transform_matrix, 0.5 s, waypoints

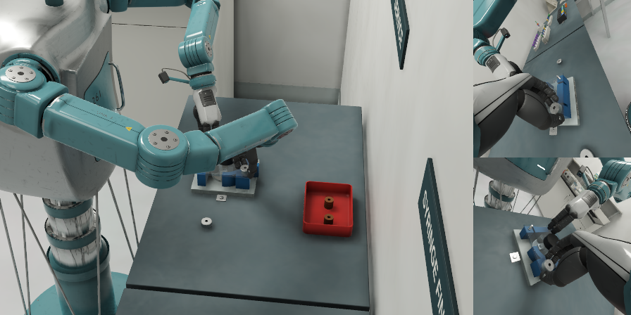R 473 -43 72, 0 1 -100, -56 83 0, 28, tips 15 25 125, 24 68 126, 7 68 125. L 367 46 71, -1 1 -100, -50 87 1, 27, tips 16 -26 124, 24 -68 125, 6 -68 126. Base. Camera 600 -1296 1062, -9 79 -61, 99 12 0
right matrix: -0.825 -0.565 0.000 0.473 -0.565 0.825 0.006 -0.043 -0.004 0.005 -1.000 0.072; gripper: 0.028; thumb: 0.015 0.025 0.125; index: 0.024 0.068 0.126; middle: 0.007 0.068 0.125
left matrix: -0.866 -0.500 -0.008 0.367 -0.500 0.866 0.012 0.046 0.001 0.015 -1.000 0.071; gripper: 0.027; thumb: 0.016 -0.026 0.124; index: 0.024 -0.068 0.125; middle: 0.006 -0.068 0.126
base: 0.000 0.000 0.000

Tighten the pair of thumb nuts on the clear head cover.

right matrix: -0.117 -0.993 -0.002 0.473 -0.993 0.117 0.000 -0.043 0.000 0.002 -1.000 0.072
left matrix: -0.186 -0.983 -0.003 0.368 -0.983 0.186 -0.003 0.045 0.003 0.002 -1.000 0.072; thumb: 0.015 -0.026 0.124
